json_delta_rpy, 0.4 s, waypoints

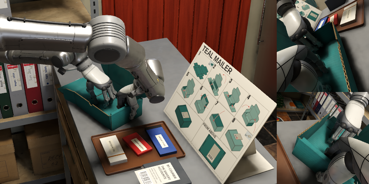R 627 -200 887, 3 -8 -100, -23 97 -9, 10, tips 17 39 133, 26 66 136, 6 65 134, -11 64 131. L 587 -61 879, 8 1 -100, -46 89 -3, 29, tips 15 -28 134, 25 -73 136, 6 -73 135, -11 -73 131. Base. Camera -72 -1319 1864, 46 70 -55, 83 -55 0

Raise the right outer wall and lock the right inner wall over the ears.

{"right": {"position": {"x": 0.8, "y": -0.4, "z": -0.7}, "rotation": {"roll": 0.1, "pitch": 0.1, "yaw": -0.1}, "grip": 0.44, "thumb": {"thumb_x": -3.6, "thumb_y": -18.4, "thumb_z": 1.1}, "index": {"index_x": -1.5, "index_y": 20.1, "index_z": -1.5}, "middle": {"middle_x": 0.0, "middle_y": 17.4, "middle_z": 1.0}, "ring": {"ring_x": 0.0, "ring_y": 17.0, "ring_z": 0.6}}, "left": {"position": {"x": -0.9, "y": 0.9, "z": -11.7}, "rotation": {"roll": -0.4, "pitch": 0.0, "yaw": 0.0}, "grip": 0.26, "thumb": {"thumb_x": -0.1, "thumb_y": -0.8, "thumb_z": 0.6}, "index": {"index_x": 0.0, "index_y": 0.2, "index_z": 0.2}, "middle": {"middle_x": 0.0, "middle_y": -0.6, "middle_z": -0.1}}, "base": {"forward": 0.1, "left": 0.0, "turn_left": 0.0}}
